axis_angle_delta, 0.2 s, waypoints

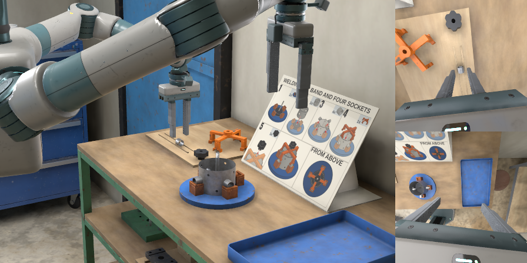R 642 -318 363, 0 0 -100, 0 -100 0, 128. L 627 378 55, -1 0 -100, -99 -17 0, 37. Camera -34 -1571 751, 33 89 -32, 94 -35 0

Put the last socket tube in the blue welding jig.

right position: 0.0 0.0 0.0; rotation: 0.97 -0.09 -0.24 0.1
left position: 0.1 -0.3 -2.2; rotation: -0.41 -0.91 -0.02 0.2
